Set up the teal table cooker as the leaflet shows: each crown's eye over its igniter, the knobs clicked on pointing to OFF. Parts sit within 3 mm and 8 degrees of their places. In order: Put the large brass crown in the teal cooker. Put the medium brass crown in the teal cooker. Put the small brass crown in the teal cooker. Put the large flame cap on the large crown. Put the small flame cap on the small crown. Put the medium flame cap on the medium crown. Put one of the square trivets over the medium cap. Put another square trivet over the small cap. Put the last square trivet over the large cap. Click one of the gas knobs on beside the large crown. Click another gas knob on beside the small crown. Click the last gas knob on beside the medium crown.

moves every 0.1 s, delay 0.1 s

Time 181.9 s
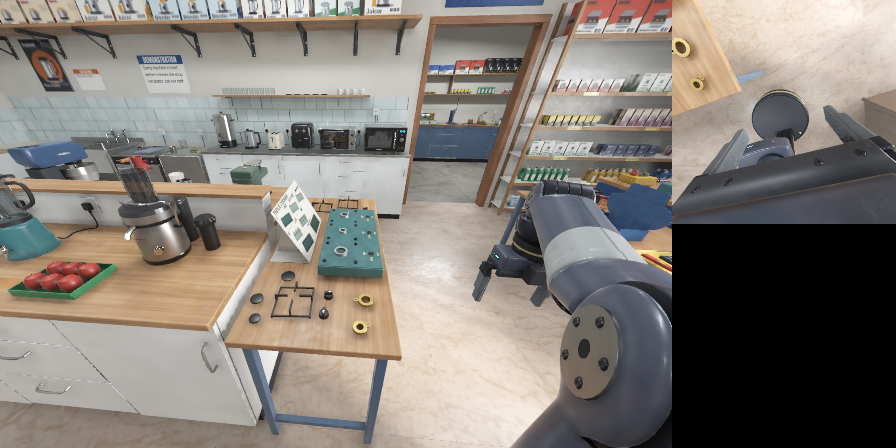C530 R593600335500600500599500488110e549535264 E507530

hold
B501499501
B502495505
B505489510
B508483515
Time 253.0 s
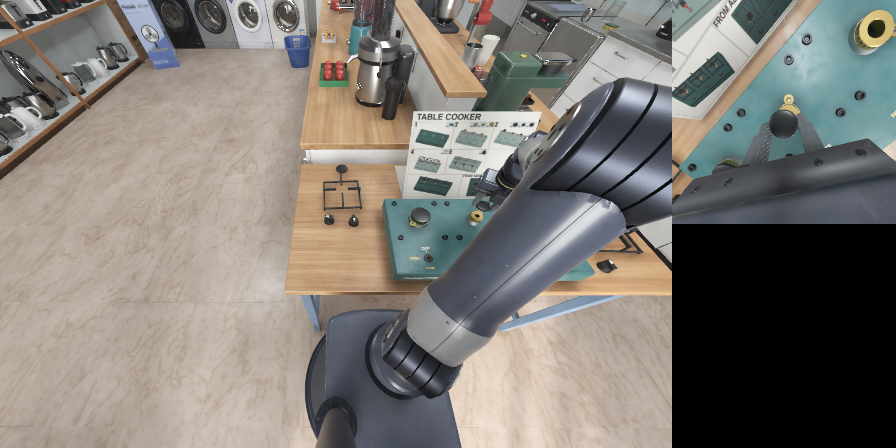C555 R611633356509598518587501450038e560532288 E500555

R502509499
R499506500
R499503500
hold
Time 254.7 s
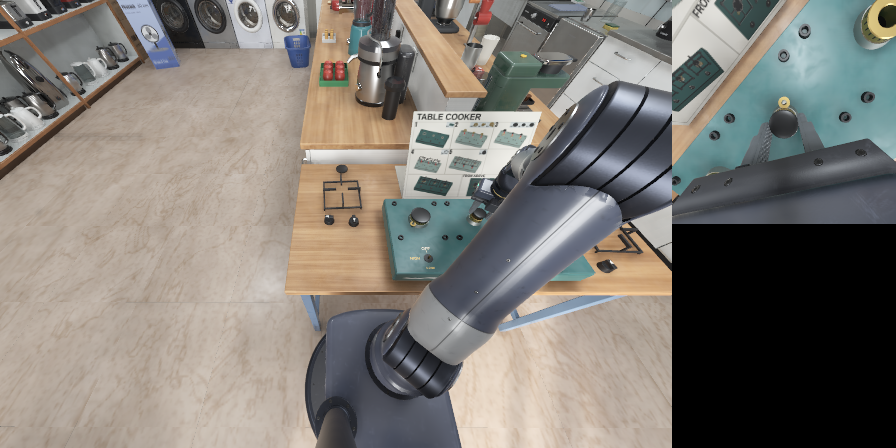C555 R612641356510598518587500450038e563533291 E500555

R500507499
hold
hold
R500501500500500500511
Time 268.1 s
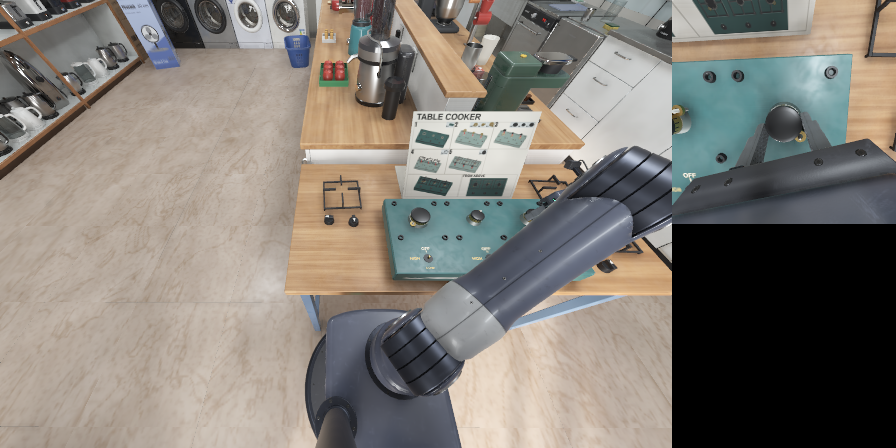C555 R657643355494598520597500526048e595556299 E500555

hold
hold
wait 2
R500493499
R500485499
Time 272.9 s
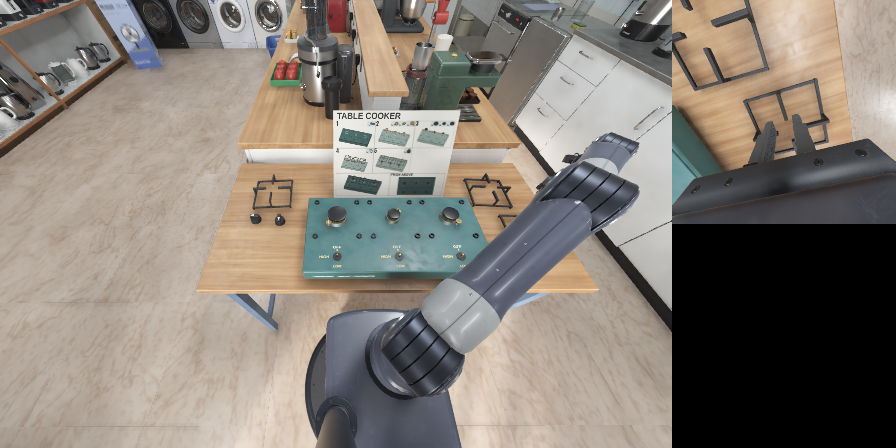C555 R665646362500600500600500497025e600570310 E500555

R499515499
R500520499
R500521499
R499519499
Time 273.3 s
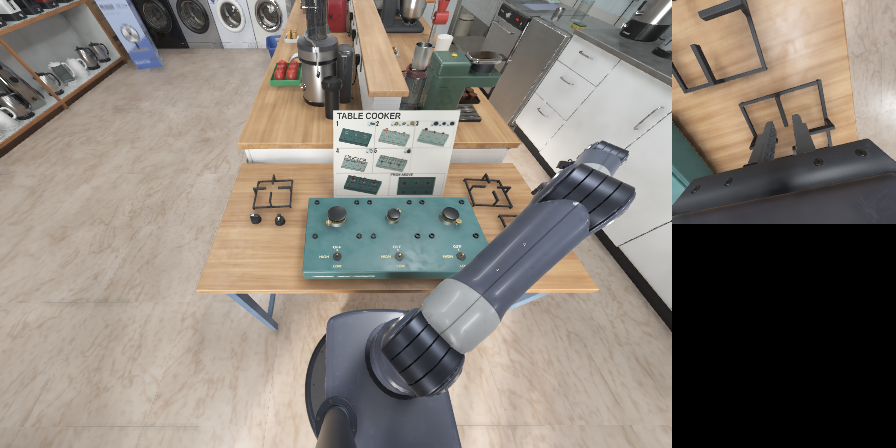C555 R665653362500600500600500497025e600572311 E500555

R499513500
R499505500
hold
hold
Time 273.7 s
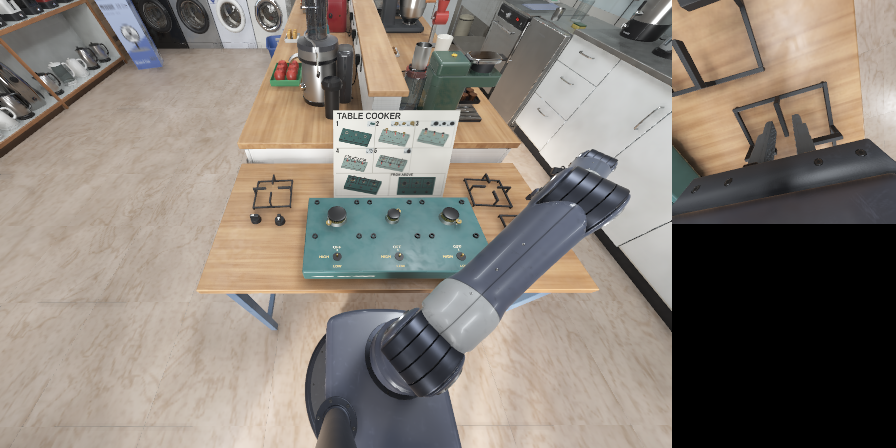C555 R665658362500600500600500497025e601574312 E500555

R500499499500500500474
hold
hold
hold
hold
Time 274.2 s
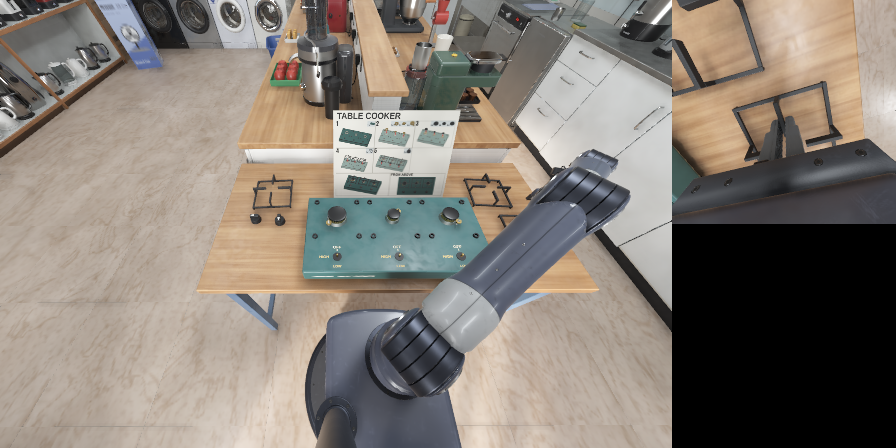C555 R665658362500600500600500497006e601574312 E500555

hold
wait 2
R499491500
R499481499
R499468499
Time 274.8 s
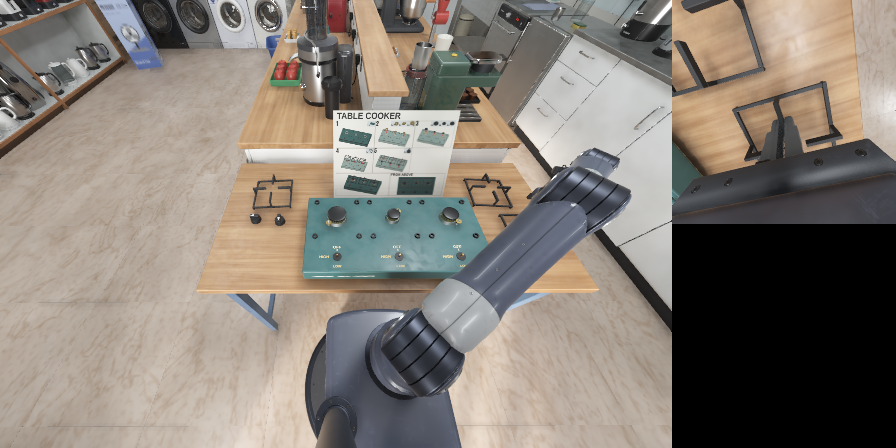C555 R665656362500600500600500497005e601574311 E500555

R498461499
R490464500
R479470500
R465478501
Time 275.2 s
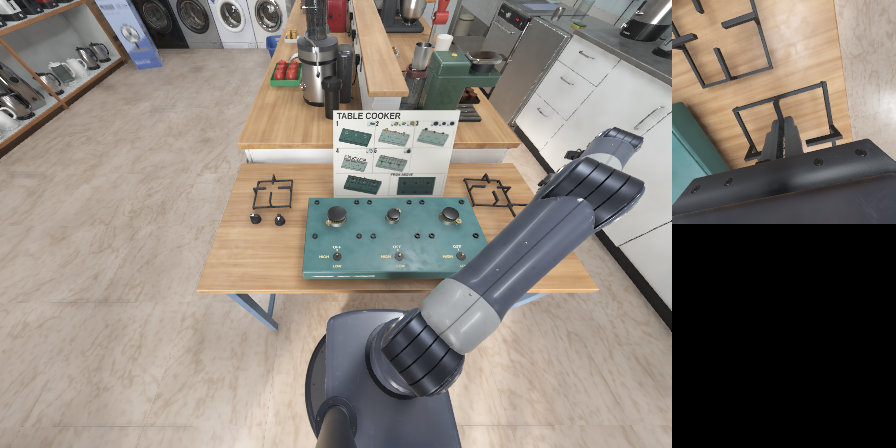C555 R662641362500600500600500497005e598568310 E500555

R454482502500499500500
R449487502
R446490501499499500500
R446491501
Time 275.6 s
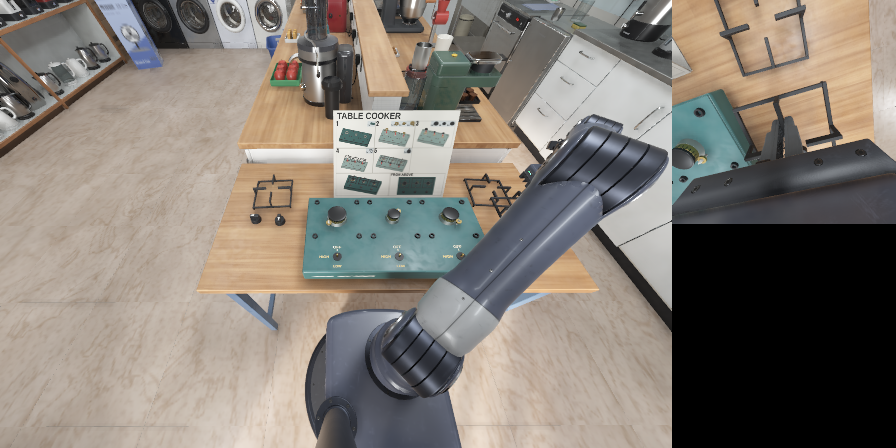C555 R642635363500600501600500498005e586553307 E500555

R446491502500499501500
R447491502500499501500
R446492502
R447492502
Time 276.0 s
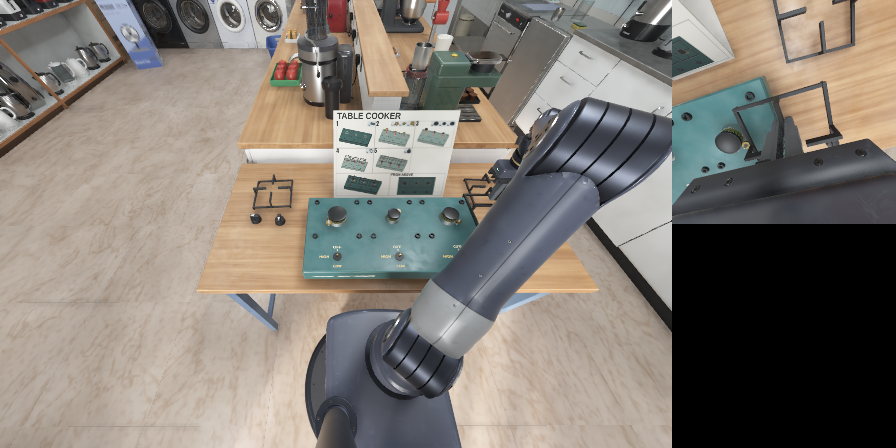C555 R619632365500600500600500499005e572542303 E500555

R448492502500499500500
R451493501
R458497501
R472504501
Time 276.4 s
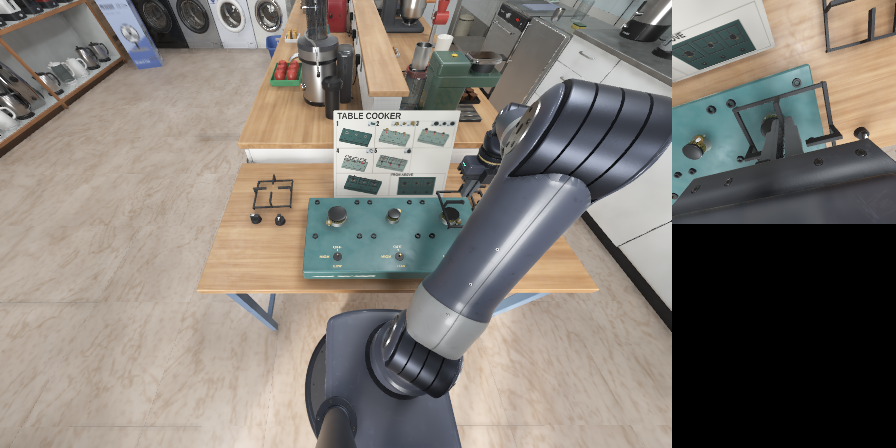C555 R597629366501600501600499500005e560536298 E500555

R486509500
R495510500
R499507500
R500504499
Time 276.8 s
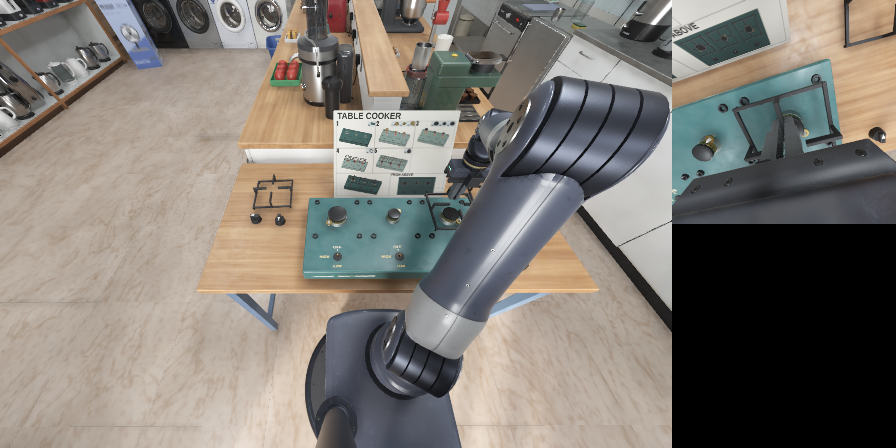C555 R591633366500600500600500500005e557535298 E500555

hold
R500499499
hold
R500499500
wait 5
R501499499
hold
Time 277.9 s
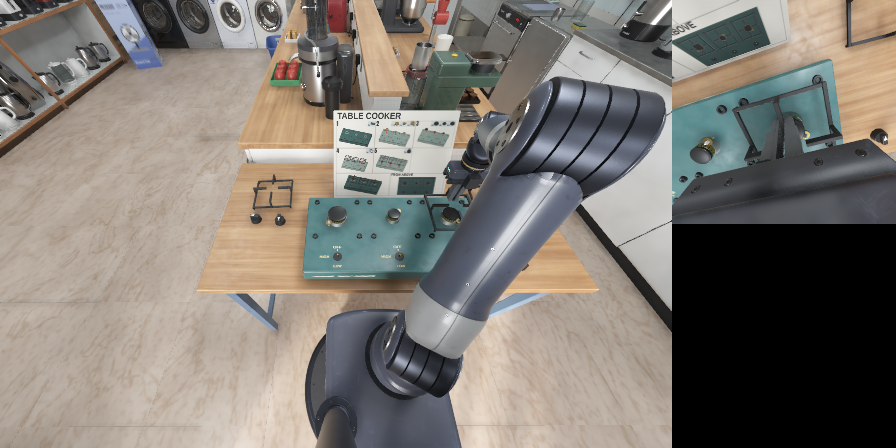C555 R591634366500600500600500500005e557535299 E500555

hold
R500499499
hold
R500500499
R500504499499499500500
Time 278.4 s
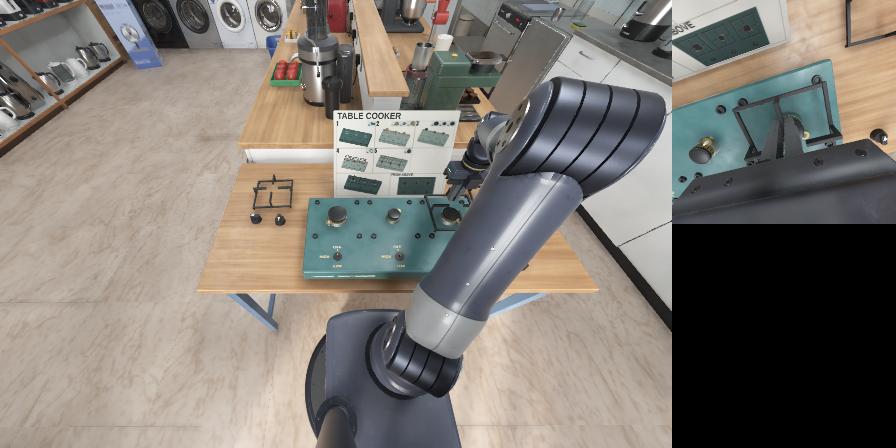C555 R591634366500600500600500500005e557535299 E500555

R500509499
R500511500
R500509499
R499507499
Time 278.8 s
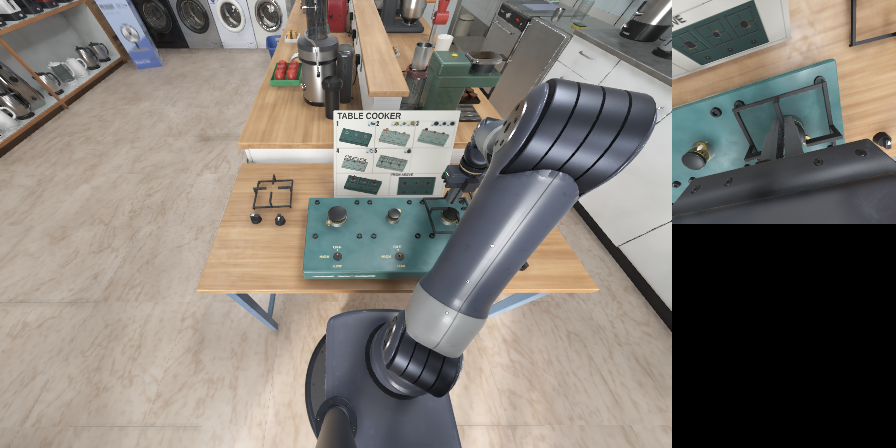C555 R591638366500600500600500501005e558536301 E500555

R499506499
R500504499
R500501499500500501500
hold
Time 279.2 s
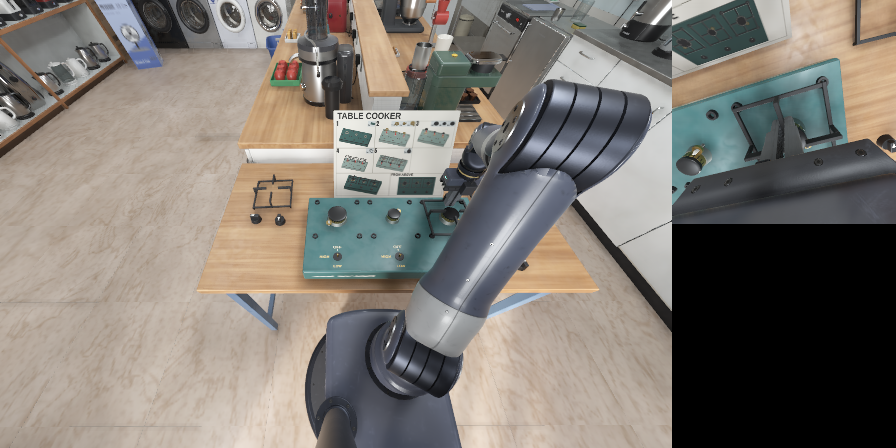C555 R591641366500600500600500501005e559537302 E500555

hold
R500501499500500500510
hold
hold
hold
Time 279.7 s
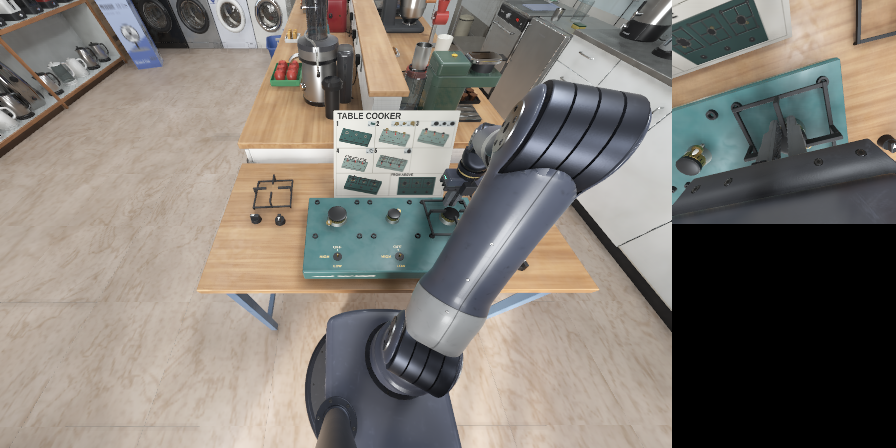C555 R591641366500600500600500501015e559537302 E500555

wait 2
R500490500500500500510
R500480500500499500500
R502474500500494500500
R505474502499488500500
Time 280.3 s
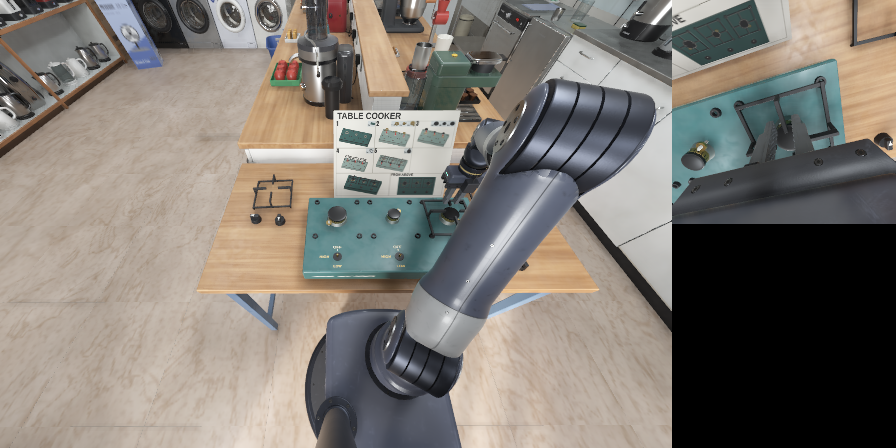C555 R591637366500600500600500501025e558536300 E500555

R516483510499482500500
R526495518499478500500
R535505524498472499500
R541510528498466498500
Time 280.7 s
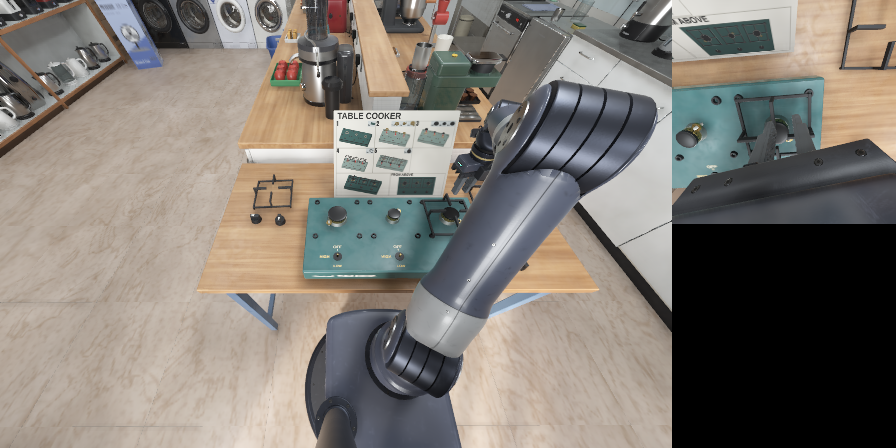C555 R598630370500600498596501526025e561538303 E500555

R542513528498463498500
R541513527498462498500
R540512527499462497500
R540512528499463497500
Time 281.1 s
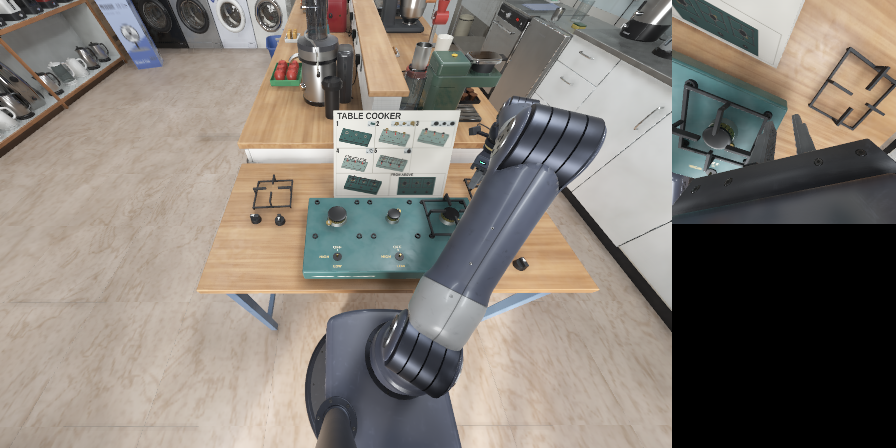C555 R616635383503600496569501573025e571551316 E500555

R541513528500465497500
R541513528500467497500
R534512523500475498500
R524511516501484498500
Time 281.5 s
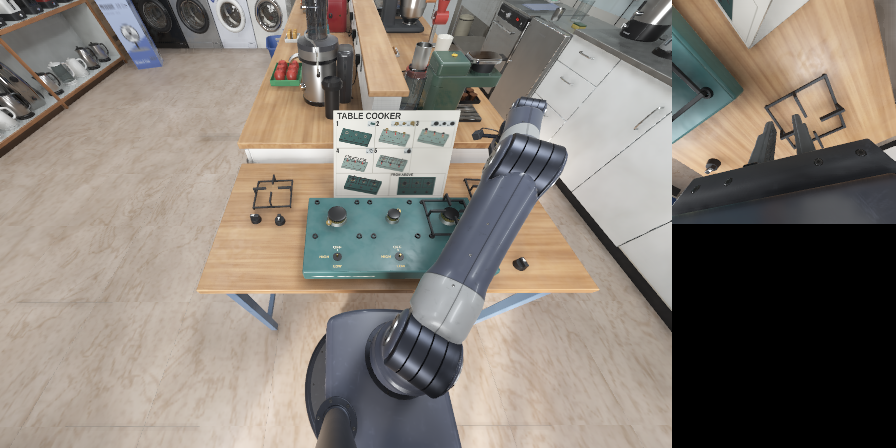C555 R633641395509600497522501597025e582570327 E500555

R511508508501492499500
R502505502
R500503500500499499500
R499501499
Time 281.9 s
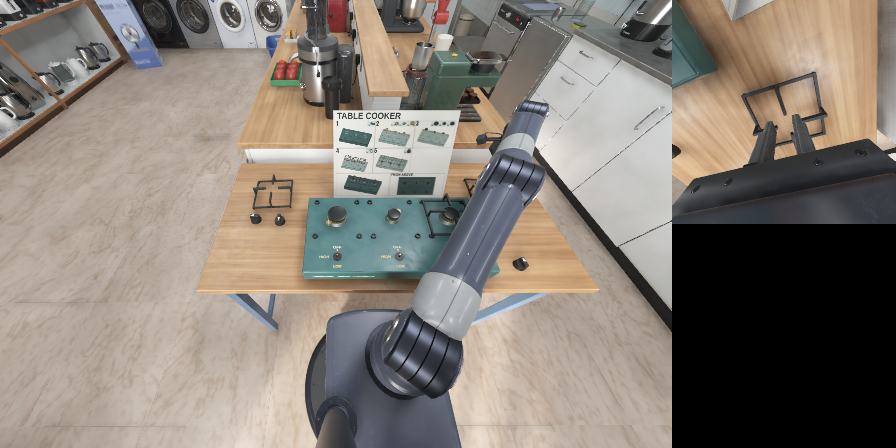C555 R640645400510600499507500600025e586582330 E500555

hold
hold
R500499499
hold
R500501499
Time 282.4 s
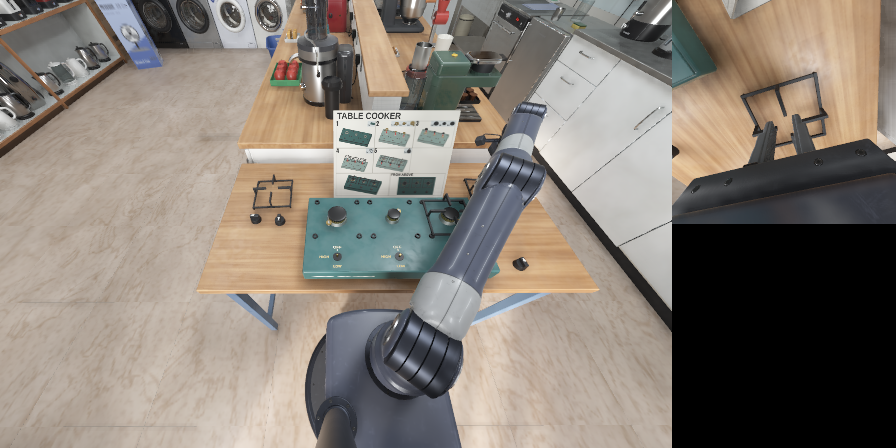C555 R640646400511599499506500600025e586581330 E500555

R498507500
R497514500501500500500
R497520500
R499521499
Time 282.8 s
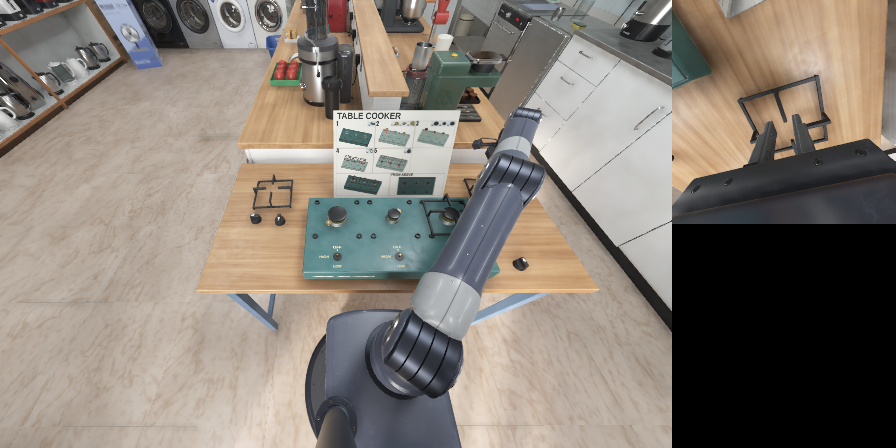C555 R639650400510599500506500600025e586581331 E500555

R499518499
R500512499
R500505499
hold
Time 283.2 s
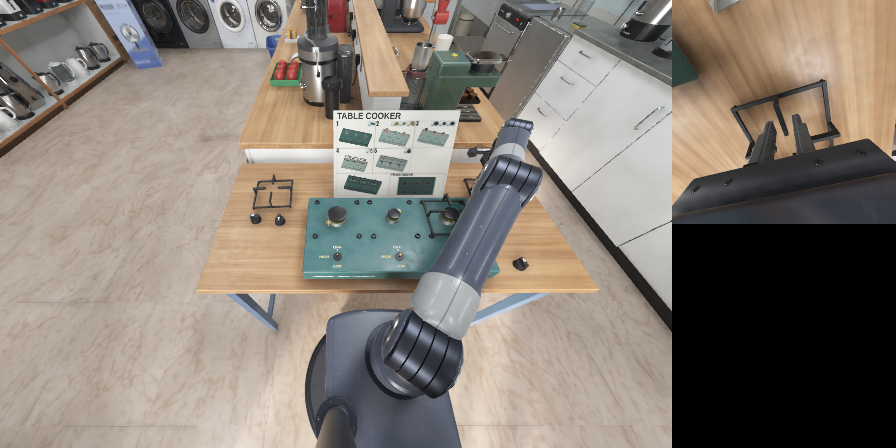C555 R639658400510599500506500600025e586583331 E500555

hold
R499499499
hold
R499499500500501500475
hold
R500499499
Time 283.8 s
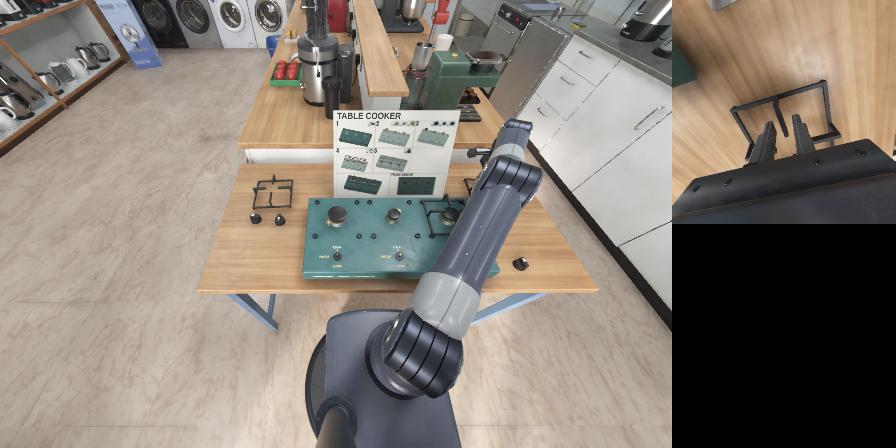C555 R639658400510599500507500600025e586583331 E500555

hold
hold
hold
hold
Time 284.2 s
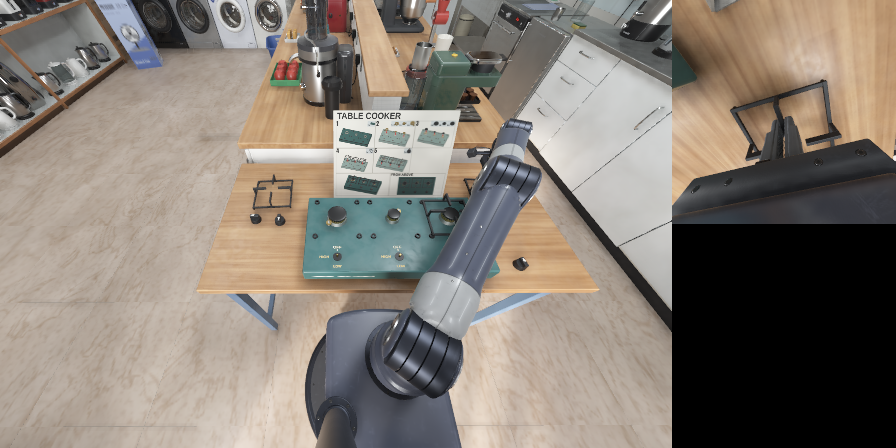C555 R639658400510599500507500600005e586584331 E500555

hold
R500490499
R500479499
R499464499500504500500
R498455498500509500500
R496451495500512500500
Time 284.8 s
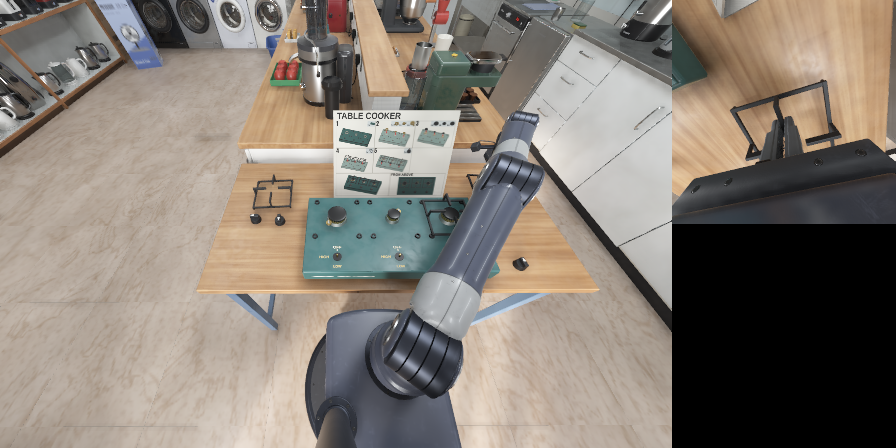C555 R639650400510600499510500600005e586582331 E500555

R492455491500513500500
R485465484500514500500
R476474476500515499500
R466483471500516499500
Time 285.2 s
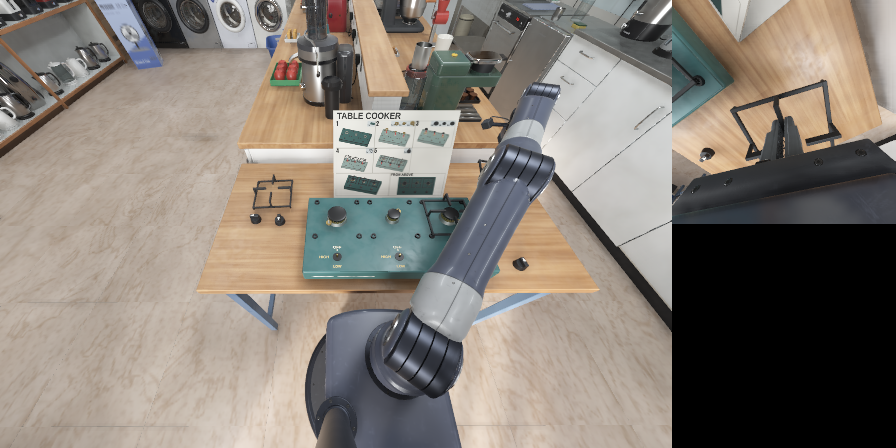C555 R635631396509600497530500596005e582572327 E500555

R457488470500519500500
R452492474499520501500
R449493478499521500500
R448494481499522500500
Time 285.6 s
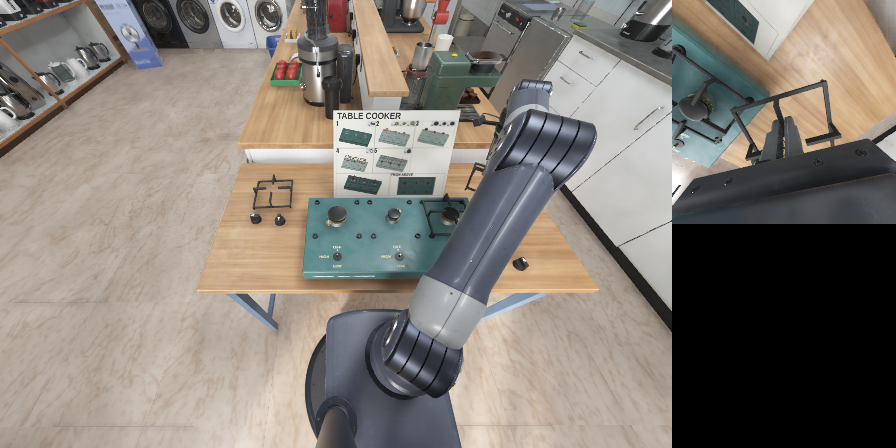C555 R618626384509600495555499583005e570551316 E500555

R447495483500522501500
R446495485500522501500
R445495486499522500500
R446496487499522500500
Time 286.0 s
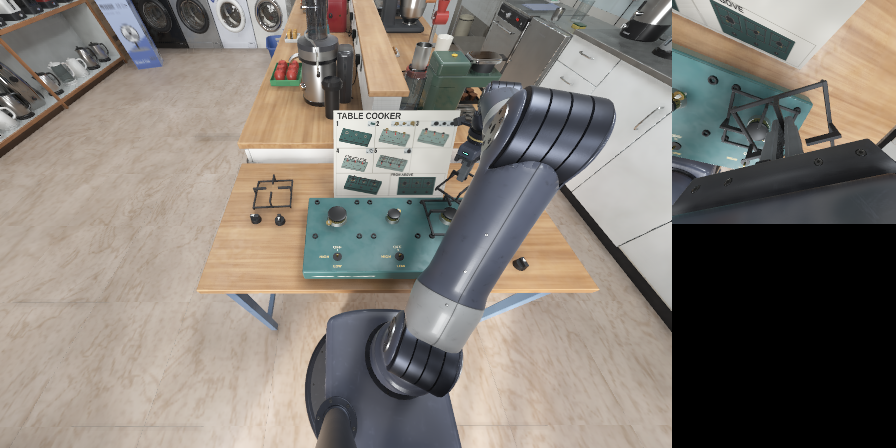C555 R595624377506600493580499560005e559540307 E500555

R446496487500521501500
R446496487500520501500
R445496487499519500500
R447498488499517500500
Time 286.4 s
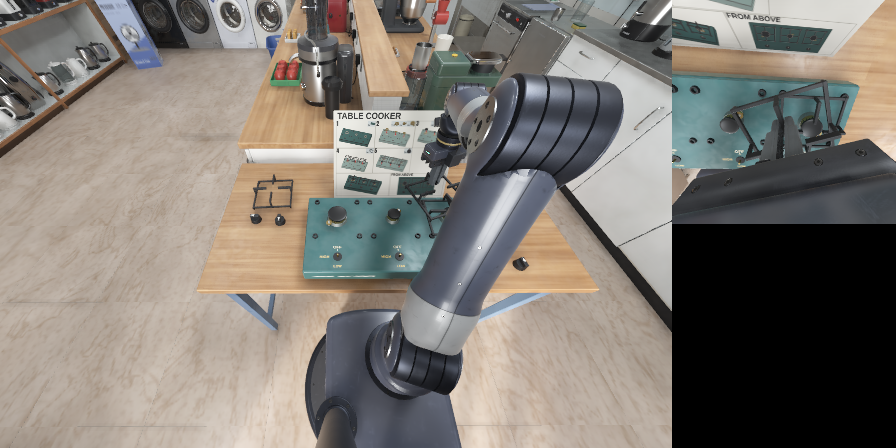C555 R571623371504600491595499532005e549534300 E500555

R449501488499516501500
R459506490500513501500
R473512494500509501500
R487518497499506501500
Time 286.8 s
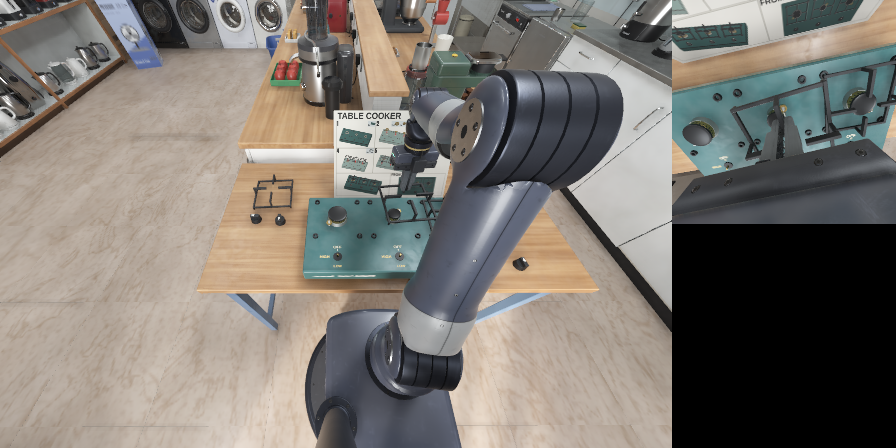C555 R550624366501600490600499508005e542531295 E500555

R496522500499505500500
R500517500500503500500
R500509499
R501504499
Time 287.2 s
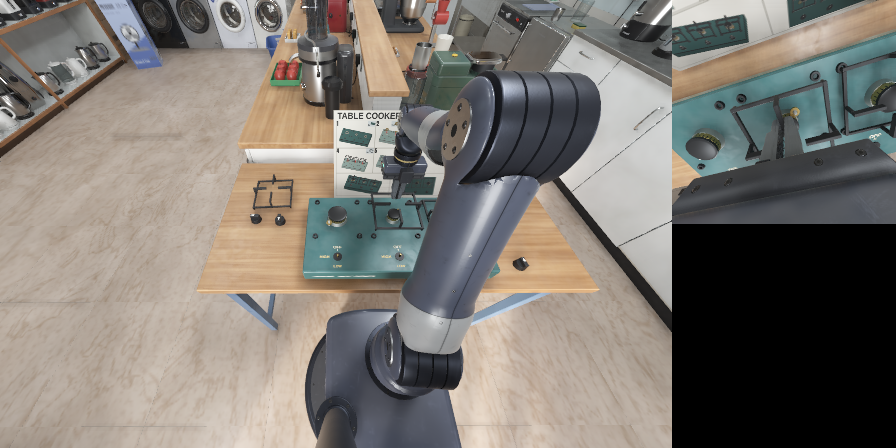C555 R547633366500599490600500500005e541533298 E500555

hold
R500500500
hold
hold
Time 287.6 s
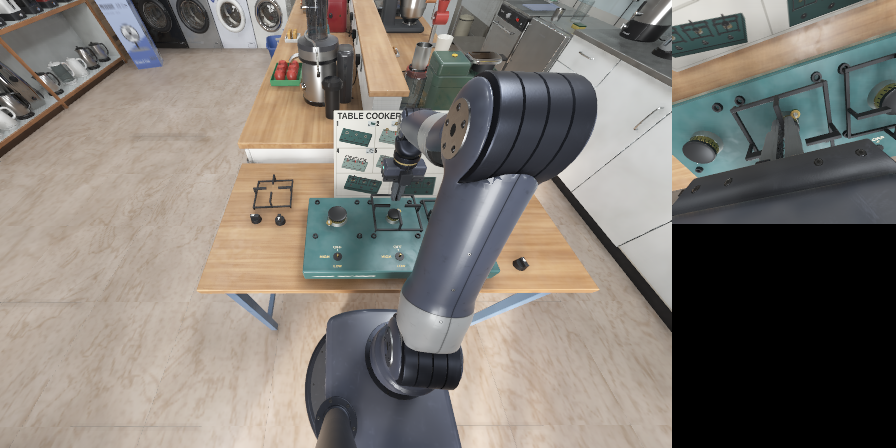C555 R547634366500599490600500500005e541533299 E500555

hold
R500505499499500500500
R499510500
R499511500499500499500
R500509499
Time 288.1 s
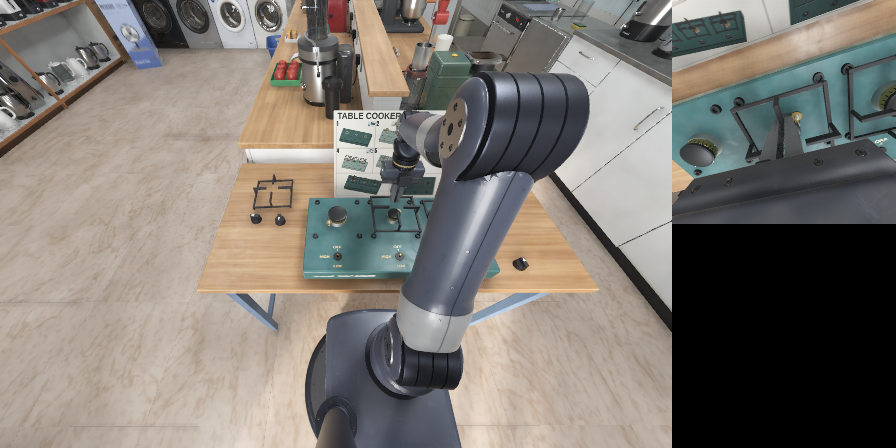C555 R546637366500599489600500500005e541534300 E500555

R500508499500500500500
R500507499
hold
hold
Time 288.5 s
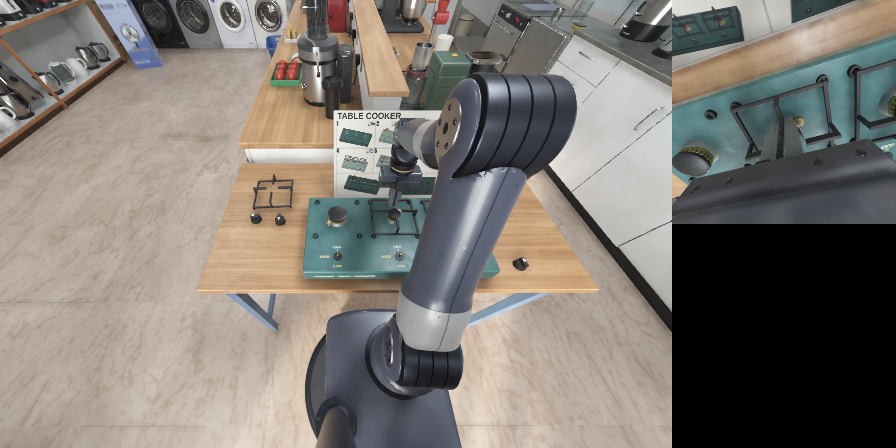C555 R546641366501599489600499500005e541535302 E500555

R500501499500500500510
hold
hold
hold
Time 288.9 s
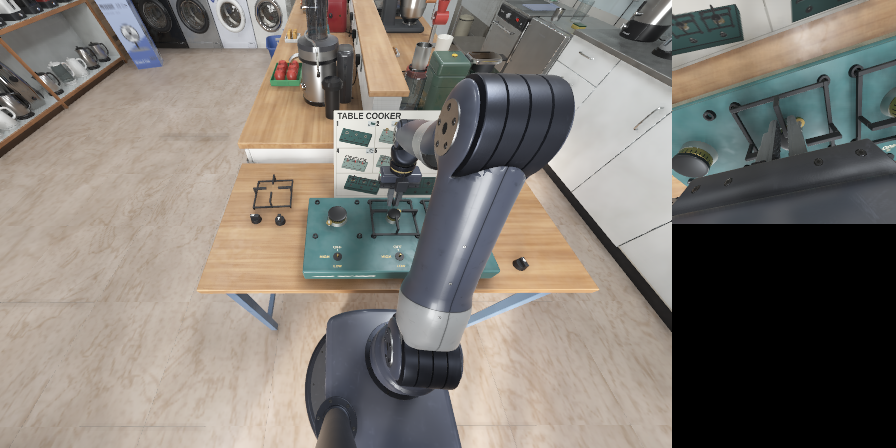C555 R546641366501599489600499500015e541535303 E500555

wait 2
R501491499500500500510
R500482499
R499475500501503500500
R496474501501507500500
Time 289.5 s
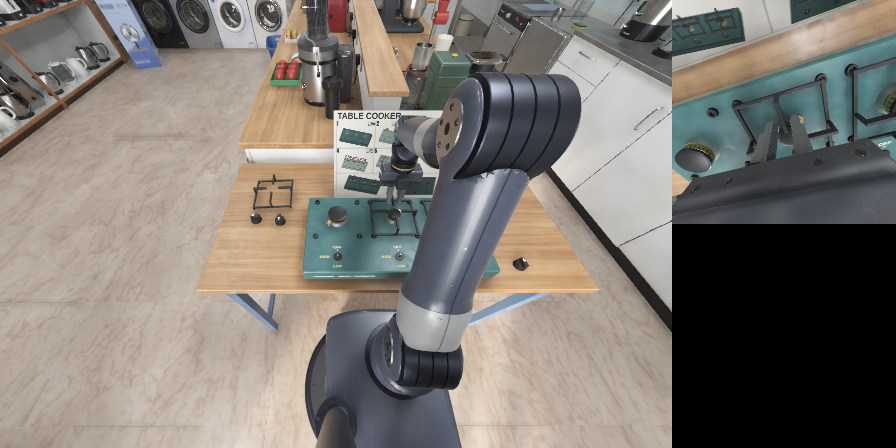C555 R546638366501599489600499500025e541534301 E500555

R485481504500509500500
R473490508500511500500
R462498512501514500500
R454503515502518501500
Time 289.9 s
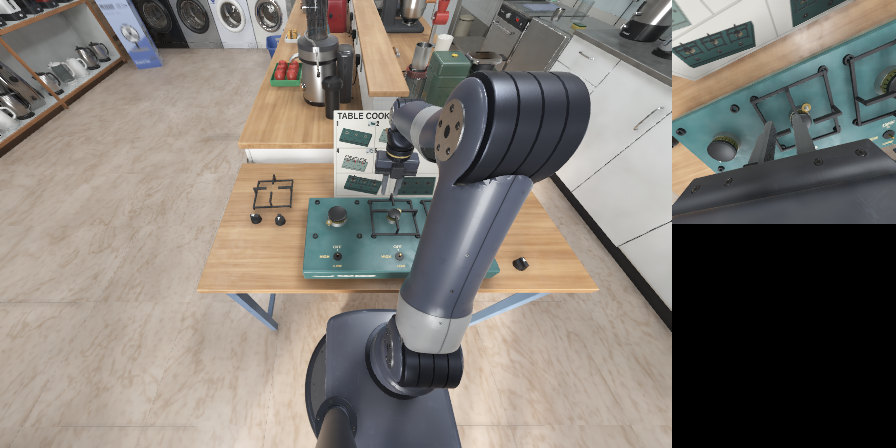C555 R540630368500599490599499487025e539533298 E500555

R452506516502520501500
R451507516501522500500
R450508516501523500500
R451507515502524500500
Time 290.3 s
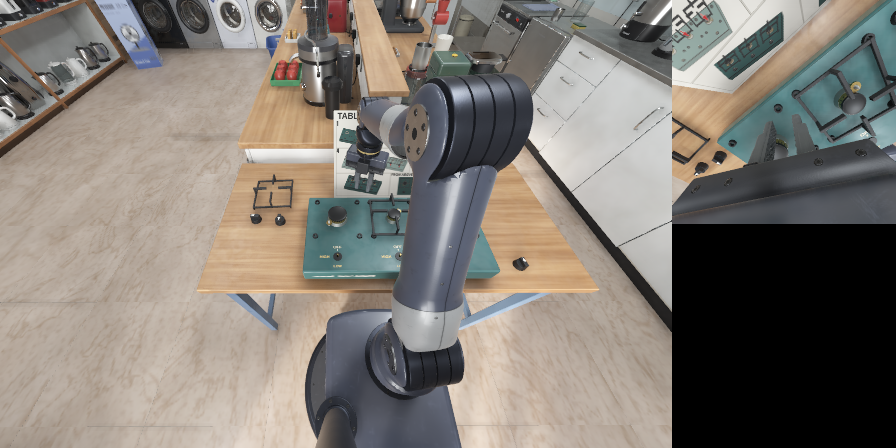C555 R519632375498600492591499458025e532536304 E500555

R452507515502525500500
R452507516502524499500
R451507517502525499500
R451507516502525499500
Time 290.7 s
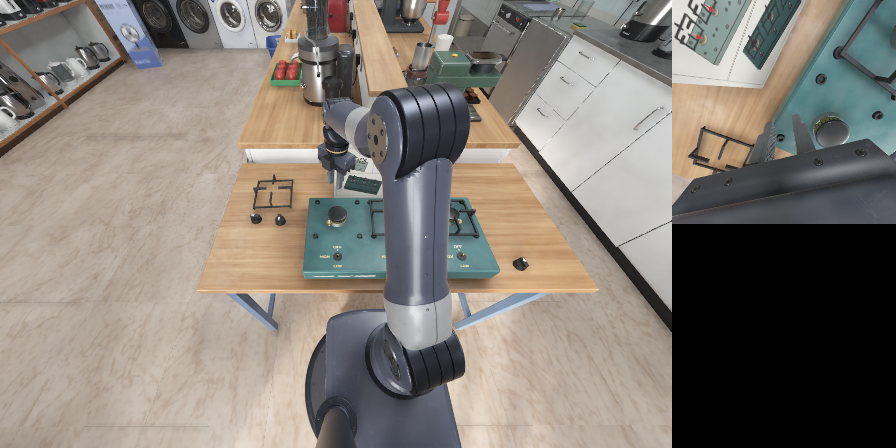C555 R497635382497600496570499429025e522542311 E500555

R451507515501524500500
R451507515501523500500
R453506515501522499500
R452507515501521499500
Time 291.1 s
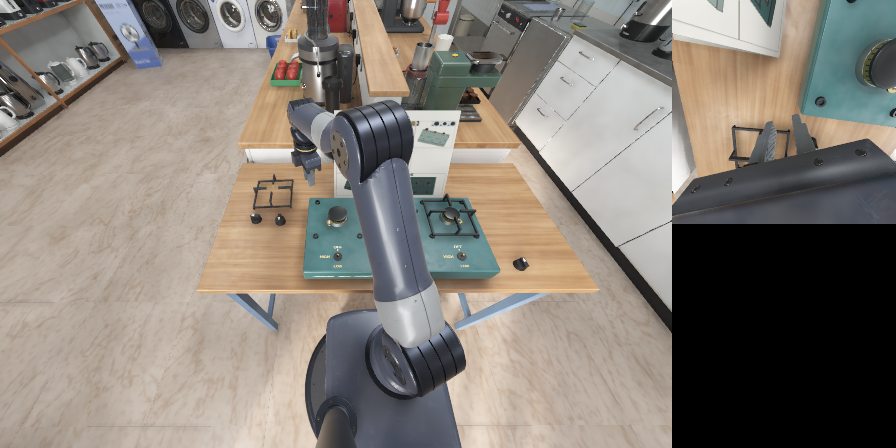C555 R475639390498600498540499408025e511551318 E500555

R453507515501518499500
R458507514501515500500
R468507510501511500500
R480507506501507500500
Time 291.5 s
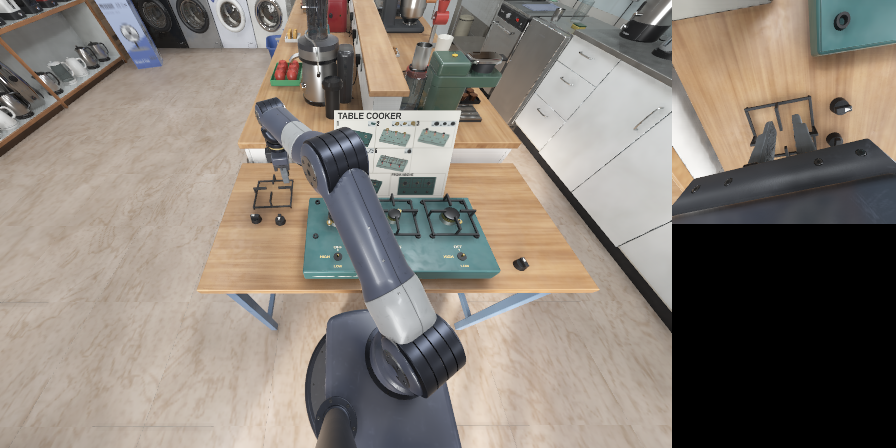C555 R455642396500600500513500401025e498566326 E500555

R490506503500504500500
R498505500
R501502500
R501500499
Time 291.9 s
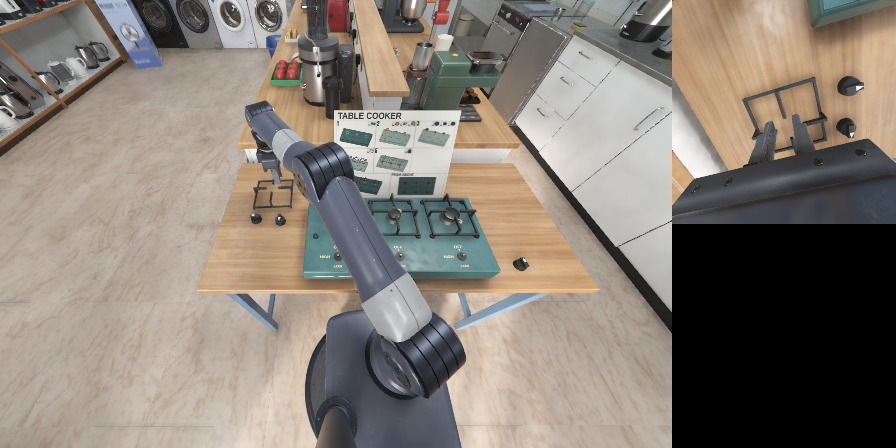C555 R449645398501600499506499400025e495574328 E500555

R501500499
hold
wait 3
R502498499
hold
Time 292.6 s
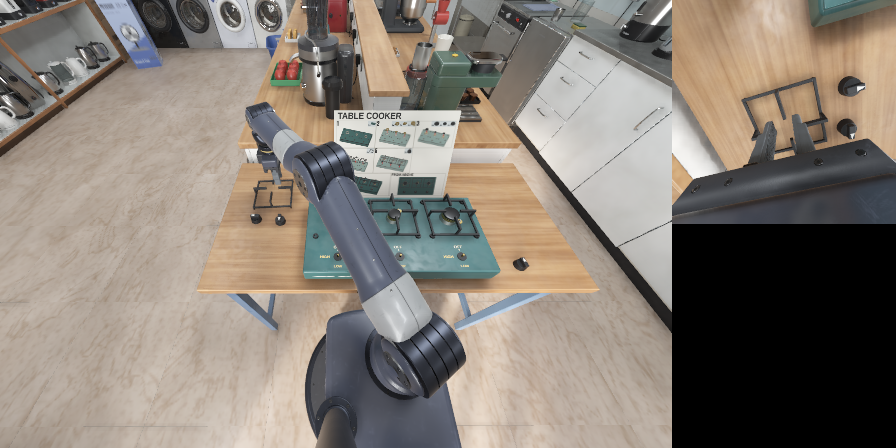C555 R449646398500600500506500400025e495573328 E500555

hold
hold
R502507500501500501500
R503515500
R503520500
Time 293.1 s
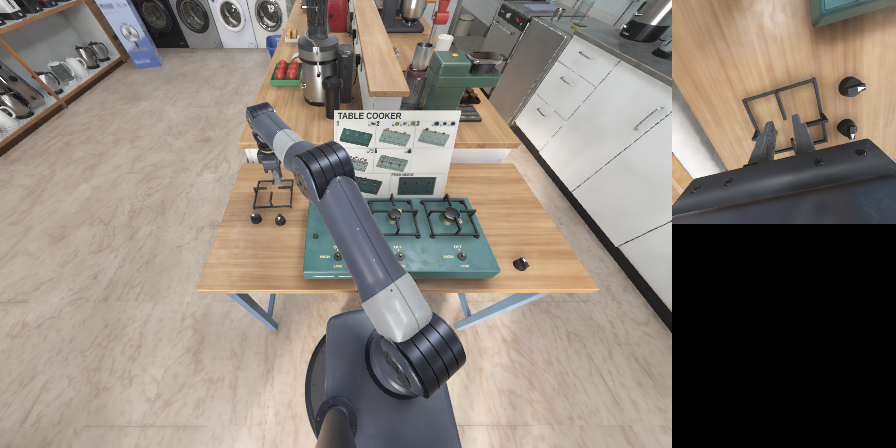C555 R449647398500600500506500400025e495573328 E500555

R502521500
R501518500
R501513499
R501505499
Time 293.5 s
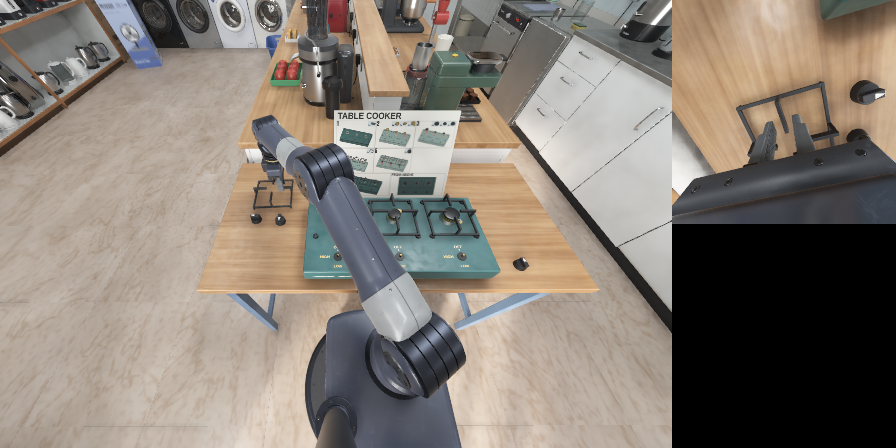C555 R450656399500600500506500400025e495575329 E500555

hold
hold
R501499499
R501499499500500500475
hold
